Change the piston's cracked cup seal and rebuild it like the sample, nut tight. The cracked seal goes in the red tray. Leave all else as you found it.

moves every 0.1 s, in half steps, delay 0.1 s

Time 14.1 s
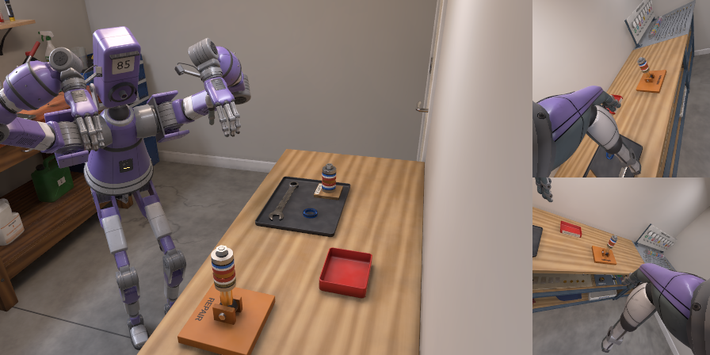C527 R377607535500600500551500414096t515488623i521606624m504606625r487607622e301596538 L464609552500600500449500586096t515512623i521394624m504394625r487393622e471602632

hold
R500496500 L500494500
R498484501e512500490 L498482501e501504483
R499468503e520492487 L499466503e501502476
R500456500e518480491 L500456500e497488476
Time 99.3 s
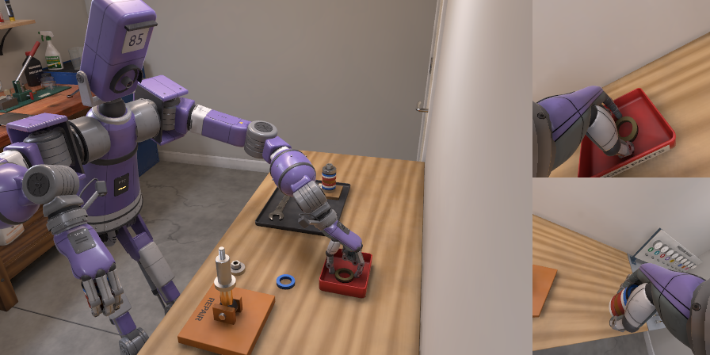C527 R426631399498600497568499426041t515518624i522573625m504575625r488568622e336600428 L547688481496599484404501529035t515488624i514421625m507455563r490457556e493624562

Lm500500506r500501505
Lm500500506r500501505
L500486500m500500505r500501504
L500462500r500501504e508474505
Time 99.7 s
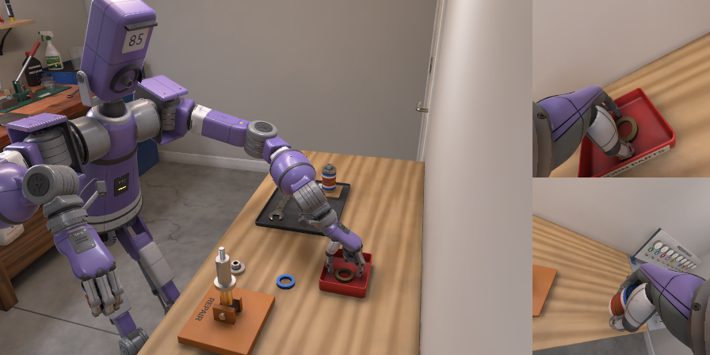C527 R426631399498600497568499426041t515518624i522573625m504575625r488568622e336600428 L547688481496599484404501529038t515490624i514417625m507456571r490459563e493624562

L496440500m500500502
L487430501498502501500
L463446502493506504500
L433472502484512508500
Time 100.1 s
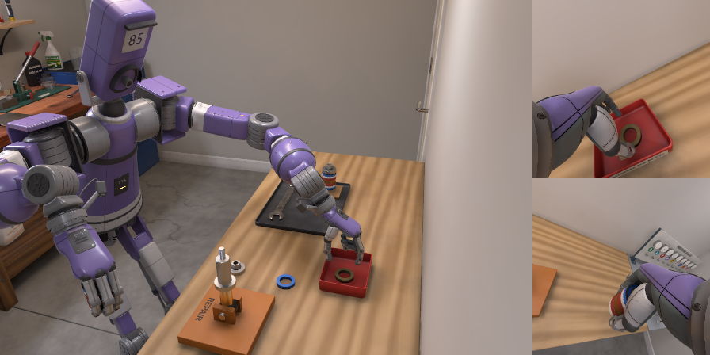C527 R426632399498600497568499426041t515518624i522573625m504575625r488568622e336600428 L545676481496598483405501530039t515490624i514417625m507456574r490460566e494618565

L409498505479516511500
L400508506479516511500e501514566
L402512502479516511500e497514556
L408512501479516511500e495518548
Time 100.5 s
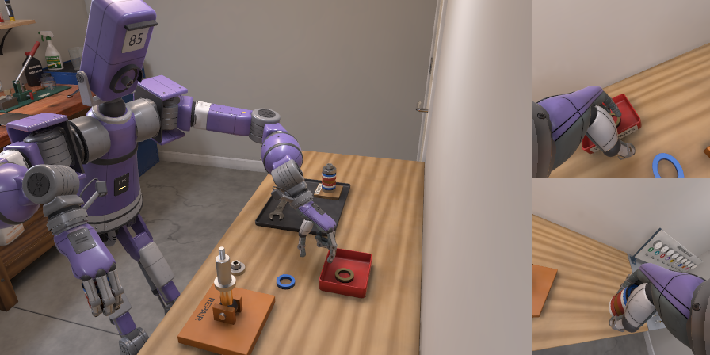C527 R426632400498600497568499426041t515518624i522573625m504575625r488568622e336600428 L528674481488595472408500539039t515490624i514417625m507456574r490460566e495619578

L424510503482514509500e493518538
L444508502487510506500e494514525
L468504501492506505500
L487504501
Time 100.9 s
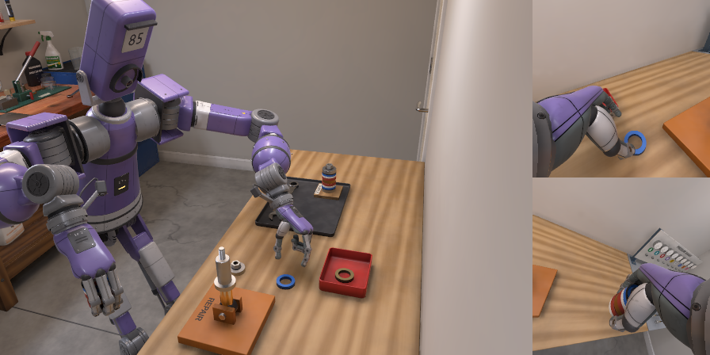C527 R426631400498600497568499426041t515518624i522573625m504575625r488568622e336599428 L511676481480590460412501548039t515490624i514417625m507456574r490460566e494623586

Rt503520496
hold
hold
hold
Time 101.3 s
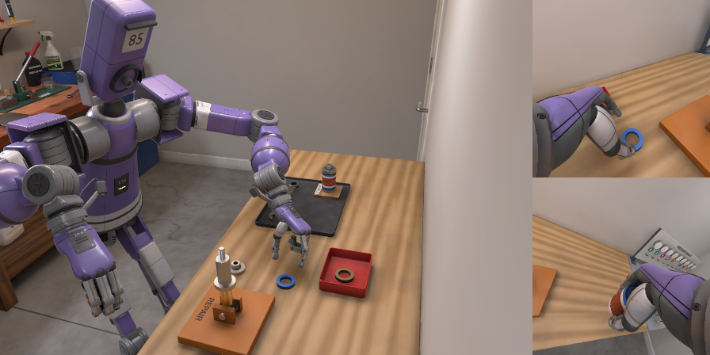C527 R426631399498600497568499426041t516518624i522573625m504575625r488568622e336600428 L510676481478589460412500548039t515490624i514417625m507456574r490460566e494623587

L495518489t500503500i500497500
L490538480
L491546482t500502500
L493542488
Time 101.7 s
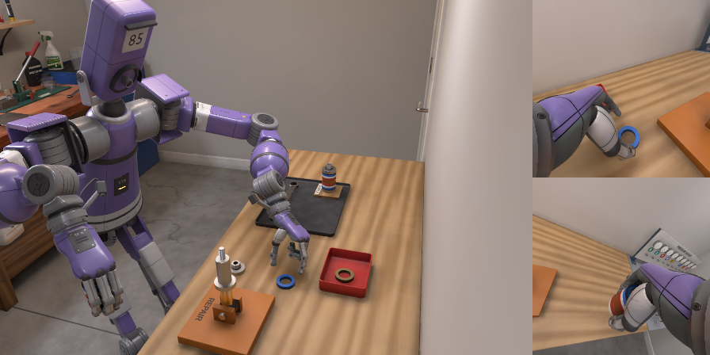C527 R426632399498600497568499426041t516518624i522573625m504575625r488568622e336600428 L509682478478589460413500548042t515492624i514414625m507456574r490460566e494625585

L497538495
L499534498
L501520502
hold
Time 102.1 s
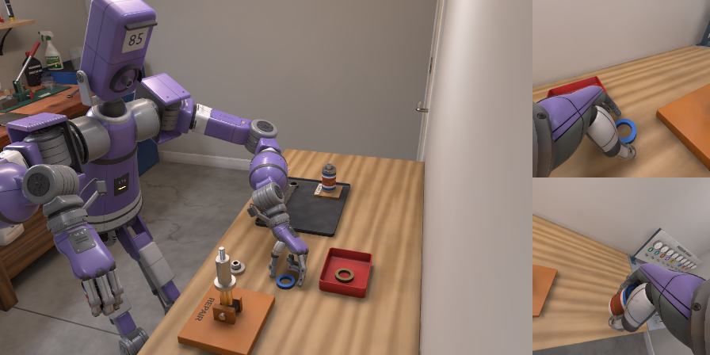C527 R426631399498600497568499426041t516518624i522573625m504575625r488568622e336599428 L508689477478589460413500548043t515493624i514414625m507456574r490460566e492630582

Rt500520496 Li501500500
hold
hold
Lt500494500i500506500
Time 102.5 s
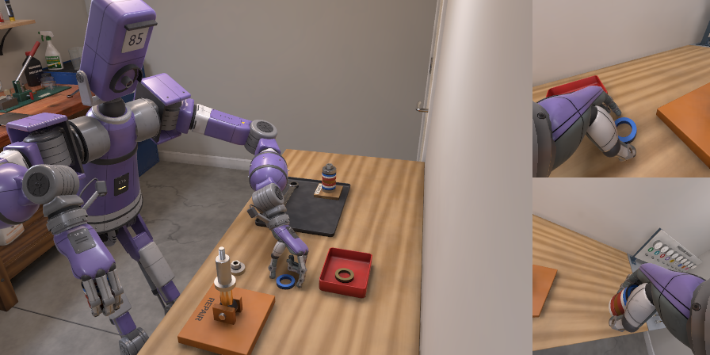C527 R426631399498600497568499426041t515518624i522573625m504575625r488568622e336599428 L508690477478589460412500548043t515493624i515414625m507456574r490460566e492631583

Lt500489500i500512500
Lt500489500i500512500
Lt500490500i500511500
Lt499501500i500501500
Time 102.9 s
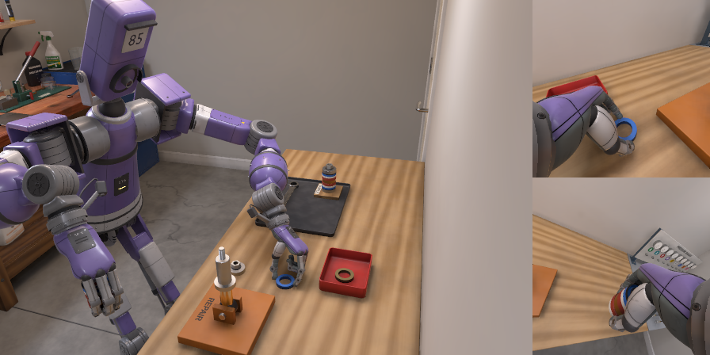C527 R426631399498600497568499426041t515518624i522573625m504575625r488568622e336600428 L508689478478589460412500548030t516485625i515424625m507456574r490460566e492631583

Lt500497499i501504499m500500499r500500499
Lt500492498i501509498m500500497r500500497
Lt500489498i501510498
L499488498t500487499i501511499m500500497r500500497
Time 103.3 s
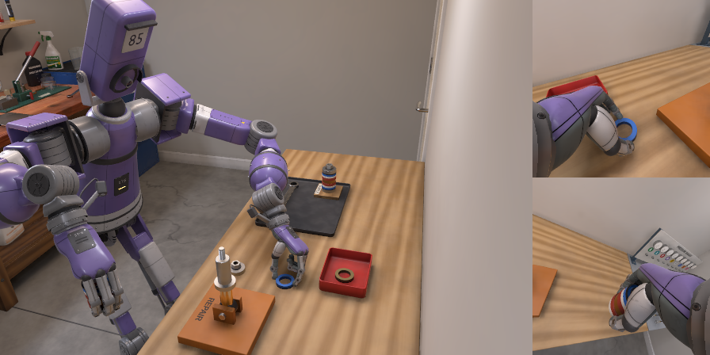C527 R426632399498600497568499426041t515518624i522573625m504575625r488568622e336600428 L508690478478589460412500548029t516485624i515426625m507456572r490460564e492631583

L499462498m500500497r500500497e508476502
L497436495500502500500i501512498m500500497
L489420490500504500500m500500497r500500497
L482410483500506500500
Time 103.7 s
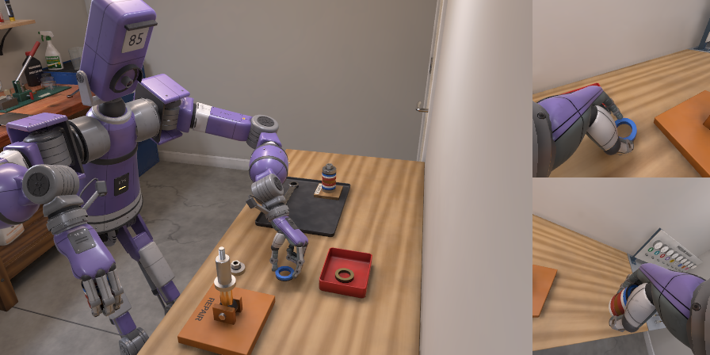C527 R426631399498600497568499426041t515518624i522573625m504575625r488568622e336599428 L507680477478589460413500549028t515484624i515426626m507456568r490460561e493627583

L475404475500506500500t501488498m500500497r500499497
L470402471500508500500e511452476
L471404473502508499500i501511498m500500497r500499498e510450475
L471404473500508500500e506454472
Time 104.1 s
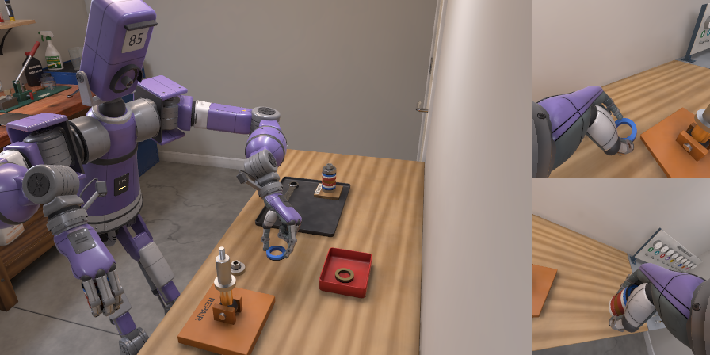C527 R426632399498600497568499426041t515518624i522573625m504575625r488568622e336600428 L502659472476589461415501553028t515484624i515426625m507456565r490459557e496618580

L471406473500508500500e503456472
L468408468500510500500m500499499r500499499e502456466
L462416462501512502500e499460458
L451434453501514502500e495468447
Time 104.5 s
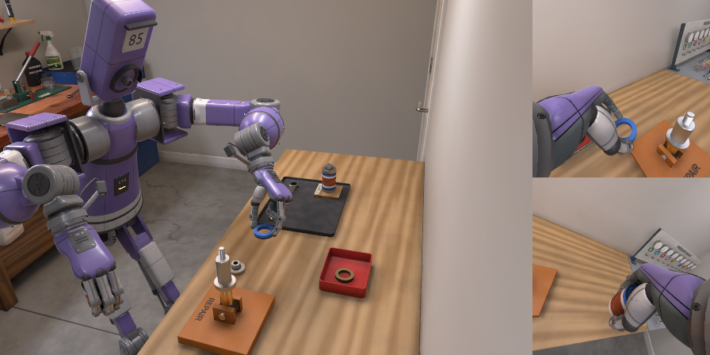C527 R426632400498600497568499426041t515518624i522573625m504575625r488568622e336599428 L495639465474589463419501559029t515484624i515426625m507455563r490458556e497608574

L438460440500516500500e490480435
L431484432500518500500e486490429
L431496432500520500500e482496431
L440498443497516499500e482498441
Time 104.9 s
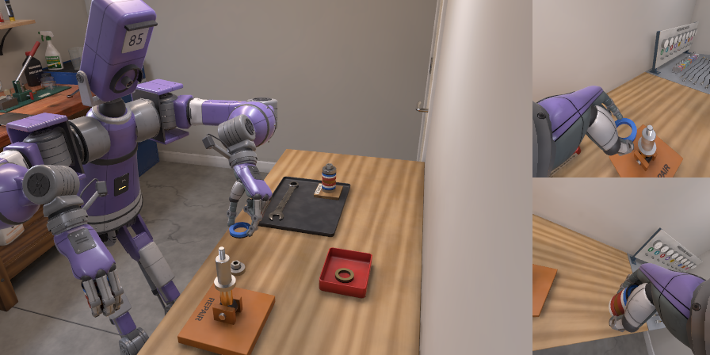C527 R426632399498600497568499426041t515518624i522573625m504575625r488568622e336600428 L484632454469589467426500567029t515484624i515426625m507455563r490457556e495603560

L454500458497512499500
L472502475500508500500
hold
L499500498
